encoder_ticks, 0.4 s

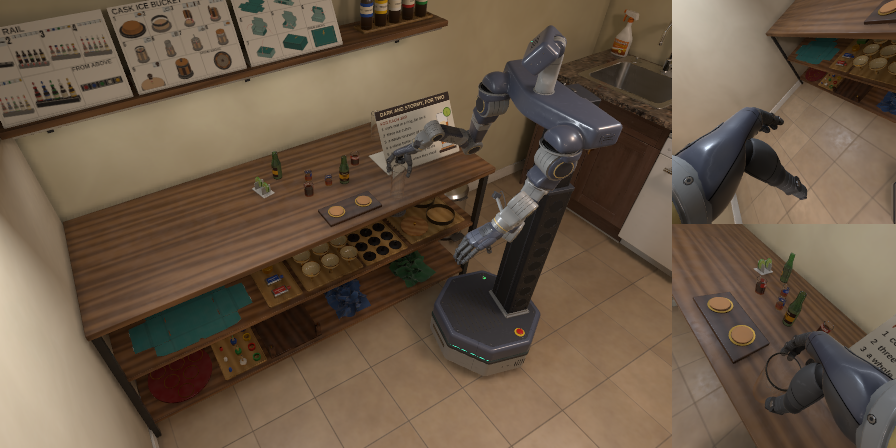R joints 90 27 -95 124 3 -89 64, 426 -277 134, 18 19 -97, 71 -70 -1, 72, tips 15 3 125, 23 90 126, 6 89 125, -10 40 66, -21 39 59. L joints -4 21 44 128 13 -115 -34, 380 312 193, 0 -4 -100, -100 4 -1, 96, tips 15 12 123, 21 -106 124, 4 -106 125, -13 -107 122, -28 -104 102. Torso joints 682. Base. Camera 1064 1273 1328, -16 -73 -67, -97 25 -3
3072,2354,970,3461,2086,1037,2775,72,15,3,125,23,90,126,6,89,125,-10,40,66,-21,39,59,1997,2284,2553,3499,2199,739,1658,96,15,12,123,21,-106,124,4,-106,125,-13,-107,122,-28,-104,102,682,0,0,2048

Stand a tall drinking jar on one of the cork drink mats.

3072,2354,971,3461,2086,1037,2775,60,15,8,125,23,84,126,6,81,125,-10,40,66,-21,39,60,1997,2284,2553,3499,2199,739,1658,96,15,12,123,21,-106,124,4,-106,125,-13,-107,122,-28,-104,102,682,0,0,2048
